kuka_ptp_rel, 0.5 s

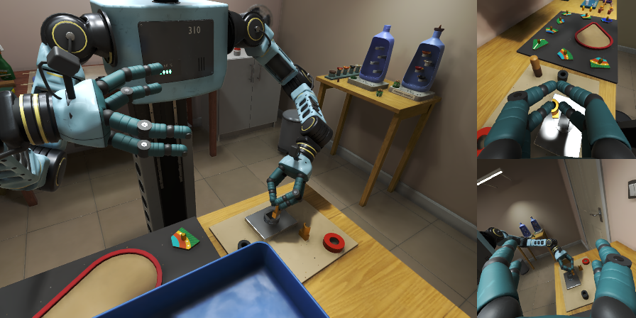R joints 19 27 15 113 113 -90 68, 430 -172 1221, 12 99 -7, 92 -13 -37, 112, tips 19 -66 131, 19 66 131, -19 66 131, -19 -66 131. L joints 12 50 -36 111 86 -45 40, 438 91 917, 25 -78 -58, -95 -31 0, 0, tips 19 6 130, 19 -7 130, -19 -11 131, -19 10 131. Torso joints 765. Base. Camera 786 -304 1381, -66 50 -55, 58 81 5

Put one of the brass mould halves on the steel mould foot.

R: PTP_REL {A1 -0.03, A2 0.00, A3 0.02, A4 0.06, A5 0.01, A6 0.01, A7 0.03}
L: PTP_REL {A1 3.80, A2 -2.02, A3 -0.90, A4 -6.35, A5 8.49, A6 -12.35, A7 -15.27}
